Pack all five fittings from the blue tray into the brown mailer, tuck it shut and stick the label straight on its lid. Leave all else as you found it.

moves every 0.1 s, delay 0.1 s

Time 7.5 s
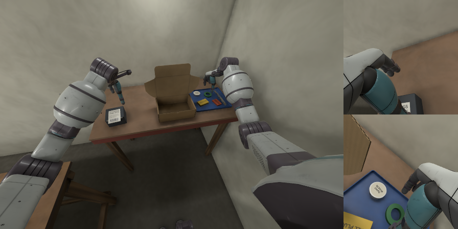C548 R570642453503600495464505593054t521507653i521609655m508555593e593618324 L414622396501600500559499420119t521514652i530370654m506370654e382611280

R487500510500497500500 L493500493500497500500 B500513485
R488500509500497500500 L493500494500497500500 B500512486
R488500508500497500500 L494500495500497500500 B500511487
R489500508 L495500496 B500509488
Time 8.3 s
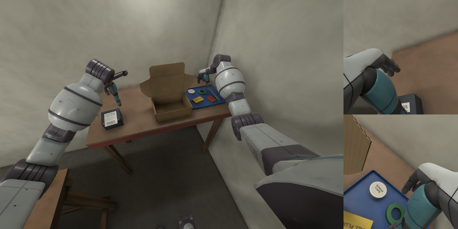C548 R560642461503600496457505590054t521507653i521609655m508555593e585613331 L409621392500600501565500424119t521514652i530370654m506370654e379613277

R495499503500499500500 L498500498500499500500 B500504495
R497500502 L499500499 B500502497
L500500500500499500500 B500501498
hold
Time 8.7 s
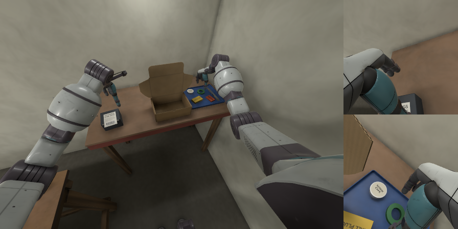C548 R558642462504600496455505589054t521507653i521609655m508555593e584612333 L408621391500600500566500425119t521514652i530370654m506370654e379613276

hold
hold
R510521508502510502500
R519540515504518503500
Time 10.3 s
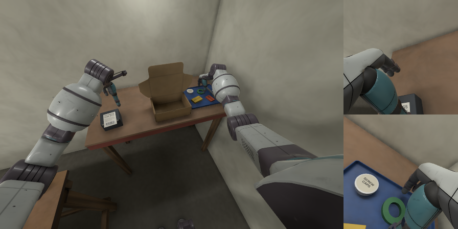C548 R562658469501600500472500596055t521507653i521609655m508555593e580614332 L408621391500600500567500425119t521514652i530370654m506370654e379613276

R500514500501500500500
hold
hold
hold
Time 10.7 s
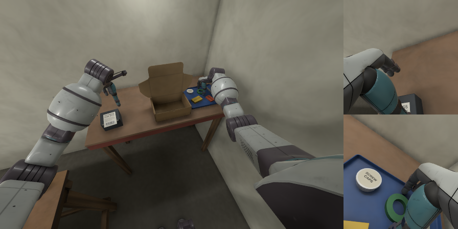C548 R562663469500600501472499596054t521507653i521609655m508555593e579615332 L408621391500600500567500425119t521514652i530370654m506370654e379613277

hold
R500502499t500504500i500497500
R500501499t500506500i500496500
R500500500
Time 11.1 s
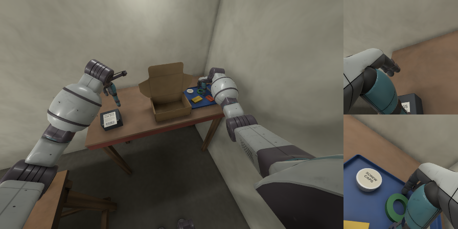C548 R562663469500600500472500596053t521508653i521609655m508555593e580615331 L408621391500600500567500425119t521514652i530370654m506370654e379613276

Ri500495500
Rt500504500i500495500
Rt500504500i500495500
Rt500504500i500495500
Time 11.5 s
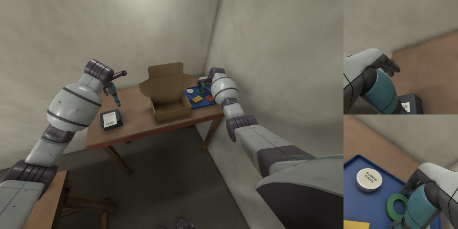C548 R562663469501600500472500596047t521512653i521604655m508555593e580615331 L408621391500600500567500425119t521514652i530370654m506370654e379613276

Rt500504500i500495500
Rt500504500i500495500
R500500500t500499500i501500500
R500494500t501504500i501495500m500500499
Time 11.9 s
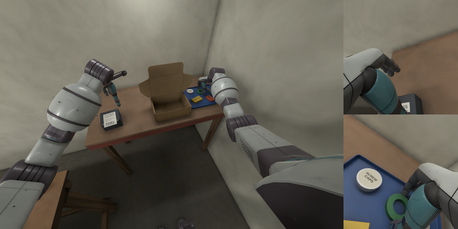C548 R562663469501600501472500596041t521516653i521599655m508555593e580615331 L408621391500600500567500425119t521514652i530370654m506370654e379613276

R500486500t501510499i501490499m500499496
R500476500t501515499i501486499
R500474500m500500496
R500483500t501515498i502485498m500500496
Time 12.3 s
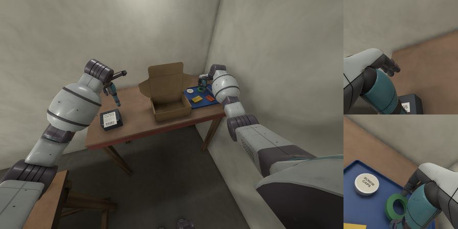C548 R562654469501600501472499596039t521517653i521598655m508554589e581614332 L408621391500600500567500425119t521514652i530370654m506370654e379613276

R500495500m500500496
Rm500500496
Rm500500496
R499496497
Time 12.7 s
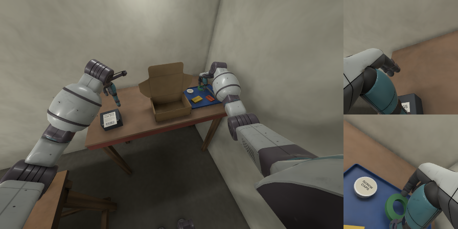C548 R562653469501600500472500596039t521517653i521597654m508554585e581614332 L408621391500600500567500425119t521514652i530370654m506370654e379613276

R493479482499499500500m500500496
R486463465498499500500
R481461451498499500500
R478471443499498501500m500501498
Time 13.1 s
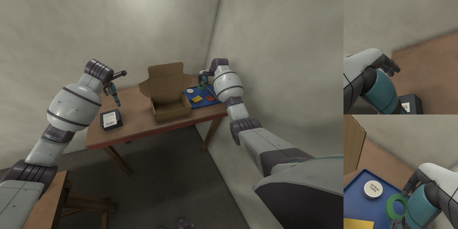C548 R558642459501600500471501596039t521517653i521597654m508554580e584618328 L408621391500600500567500425119t521514652i530370654m506370654e379613276

R473481441
R468486443499499502500
R457491450
R447498459499500501500
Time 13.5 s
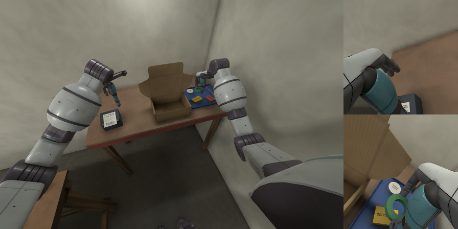C548 R546634434499600501470499595039t521517653i521597654m508555579e589629315 L408621391500600500567500425119t521514652i530370654m506370654e379613276

R439504470
R435510479499501499500
R439522484
R447535487
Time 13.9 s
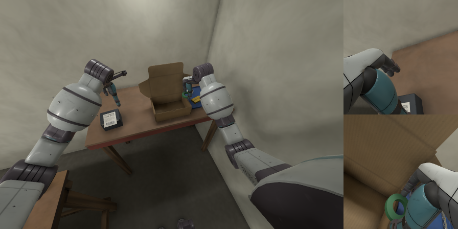C548 R518638422500600501471499596039t521517653i521597654m508555579e577638309 L408621391500600500567500425119t521514652i530370654m506370654e379613276

R464549491
R480555495500501500500
R493547498
R499532499t501512499i501489499
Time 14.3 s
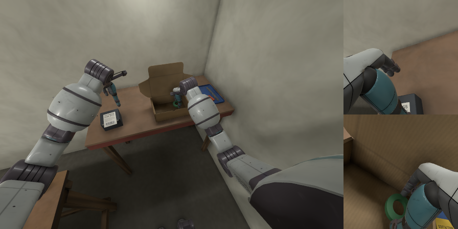C548 R507657419501600499472501596039t521517653i521597654m508555579e571643304 L408621391500600500567500425119t521514652i530370654m506370654e379613276

R501514500t500504500i500496500
R501505500t500499500i500501500
hold
Rt500499500i500501500
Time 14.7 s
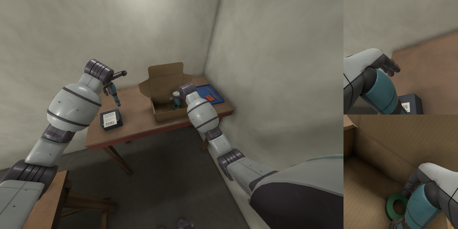C548 R507663419500600500472500596041t521515653i521599655m508555579e571645300 L408621391500600500567500425119t521514652i530370654m506370654e379613276

R500500500t500499500
Rt500497500i500503500
Rt500493500i500507500m500499504
Rt500493500i500509500m500499508
Rt500495500i500506500m500498509
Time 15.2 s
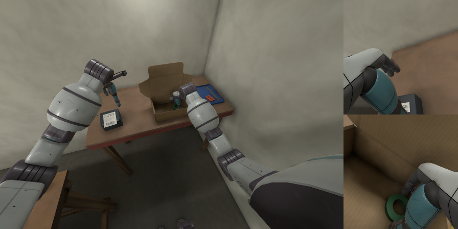C548 R507663419500600500472500596050t521509653i521606655m508554582e571645300 L408621391500600500567500425119t521514652i530370654m506370654e379613276

Rm500500509
Rm500500506
Rm500501504
hold
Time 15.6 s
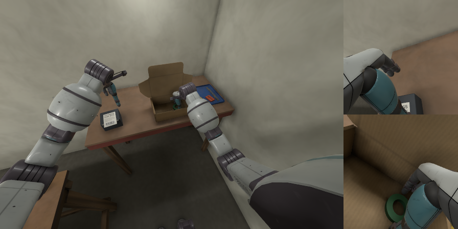C548 R507663419500600500472500596053t521507653i521608655m508554591e571645300 L408621391500600500567500425119t521514652i530370654m506370654e379613276

Rm500500501
Rm500500501
hold
R500496500
R502475501
R507452501501499500500t500502500i500498500
R520445503501498502500i500499500
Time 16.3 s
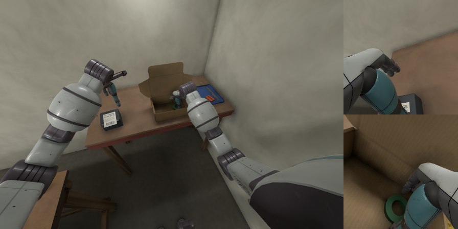C548 R507659419500600500472500596054t521507653i521608655m508554593e571644302 L408621391500600500567500425119t521514652i530370654m506370654e379613276

R535454504500496503500t501511500i501490500m500500498
R549467507500495504500t500501500i500499500m500500501e528490504
R557480509501494505500t500504500i500496500m500500501
R560491513500493506500t500498500i500502500m500500501
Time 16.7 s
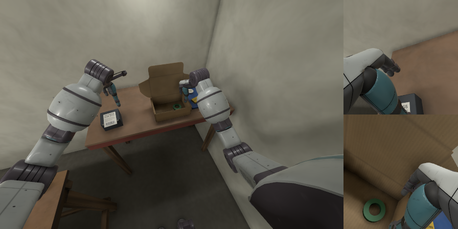C548 R521639421496600502467497594044t522514653i522602655m508554592e580639307 L408621391500600500567500425119t521514652i530370654m506370654e379613276

R559496520500491506500i500501500
R550499534499489504500t500499500
R539504545498487502500
R522508553497486501500
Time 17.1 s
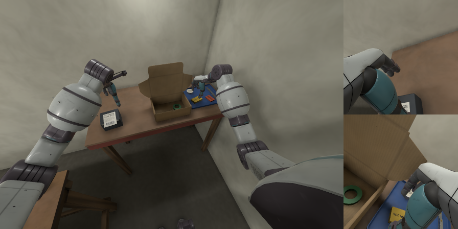C548 R544636430489599501455494589047t522512653i522604655m508554593e592632309 L408621391500600500567500425119t521514652i530370654m506370654e379613277

R508512555497485499500
R494514550499483497500
R484516544502481495500
R478519537504480495500
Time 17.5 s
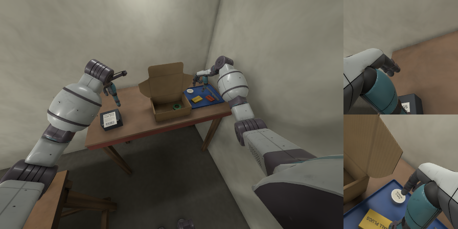C548 R549641452490599493435498576047t521512653i521604655m508554593e587615329 L408621391500600500567500425119t521514652i530370654m506370654e379613276

R475521529505481495500
R473525523506481495500e460468527
R477522517506485495500e464473521
R486512509503492497500e481485510
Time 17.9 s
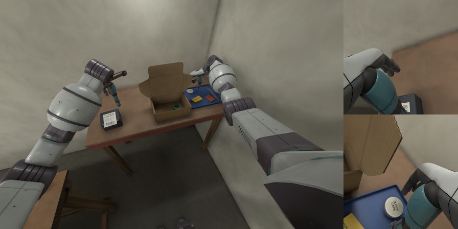C548 R540650465497600498416499554047t521512653i521604655m508554593e572598344 L408621391500600500567500425119t521514652i530370654m506370654e379613276

Re495497502
hold
hold
hold
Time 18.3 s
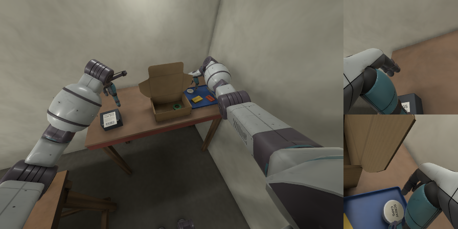C548 R537653467500600500412500548047t521512653i521604655m508554593e567594347 L408621391500600500567500425119t521514652i530370654m506370654e379613276

hold
R498501500
R499500500
hold
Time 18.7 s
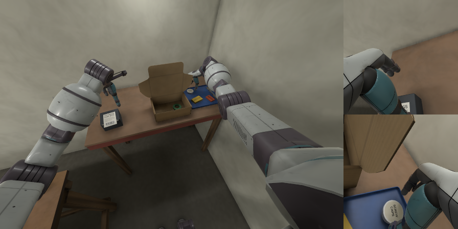C548 R537652467500600500412500548047t521512653i521604655m508554593e567594347 L408621391500600500567500425119t521514652i530370654m506370654e379613276

hold
hold
R501514499
R501526498t500502500i500498500
R500527498t500505500i500495500
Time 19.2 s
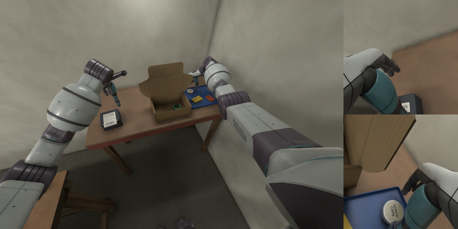C548 R537654467500600500412500548047t521512653i521604655m508554593e566594347 L408621391500600500567500425119t521514652i530370654m506370654e379613276

R500516500
R500507500t500505500i500495500
Rt500504500i500495500
Rt500504500
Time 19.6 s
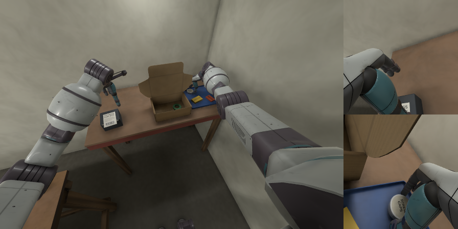C548 R537662467500600500412500548041t521516653i521600655m508554593e565593347 L408621391500600500567500425119t521514652i530370654m506370654e379612276

Rt500504500i500495500
Rt500504500i500495500
R501503500t500504500i500495500
Rt500499500i500499500
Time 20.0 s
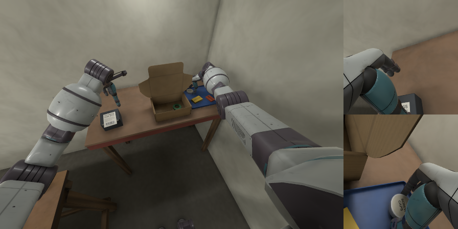C548 R537662467500600500412500548035t521520653i521597655m508554593e565594347 L408621391500600500567500425119t521514652i530370654m506370654e379613276

R501502500t500504499i501495499m500500499
R500496500t500509499i501489499m500500496
R500487500t501514498i502485498
R500477500m500500496
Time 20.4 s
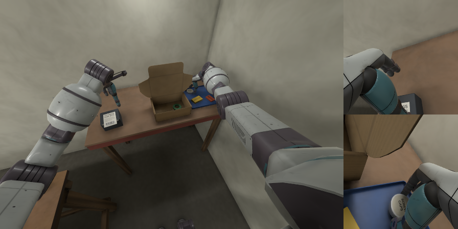C548 R537662467500600500412500548033t521521653i521595654m508554592e565594347 L408621391500600500567500425119t521514652i530370654m506370654e379613276

R501473499t501515498i502486498m500500496
R500483499m500500496
R500494500m500500496
Rm500500496
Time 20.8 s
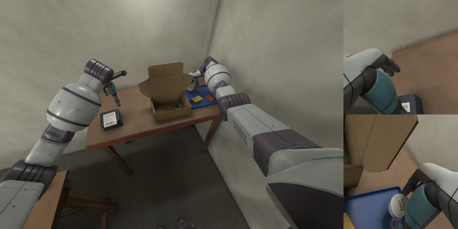C548 R537652467500600501412500548032t522521653i522594654m509554586e567595346 L408621391500600500567500425119t521514652i530370654m506370654e379613276

hold
Rm500500496
hold
R500499499
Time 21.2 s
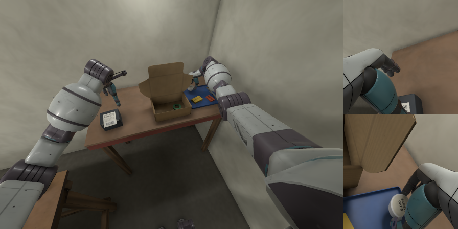C548 R537652467500600500412500548032t521522653i522594654m509554581e567595346 L408621391500600500567500425119t521514652i530370654m506370654e379613276

Rm500501498
R501500500
hold
hold
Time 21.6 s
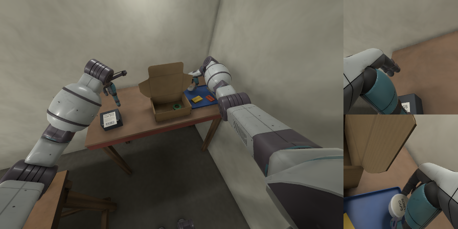C548 R537652467500600500412500548033t522522653i522594654m509555579e568595346 L408621391500600500567500425119t521514652i530370654m506370654e379613276

hold
R514489486501499501500
R529479473503498502500
R537475462503498503500
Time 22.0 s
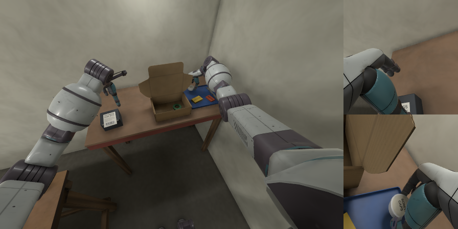C548 R541649463500600501412499547033t522522653i522594654m509555579e576604340 L408621391501600500567500425119t521514652i530370654m506370654e380613276

R534471456502498504500
R521473450500500505500
R501478446497503506500
R479485450496503504500
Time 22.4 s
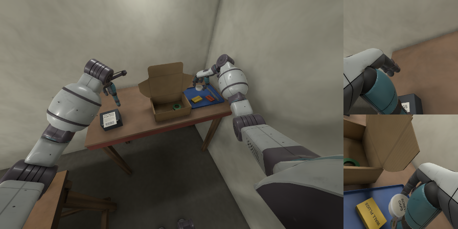C548 R552639447494600505411493546033t521522653i522594654m509555579e588615328 L408621391500600500567500425119t521514652i530370654m506370654e378613276

R460491458497502502500
R447498467497501500500
R441502473497500499500
R439503478498500498500
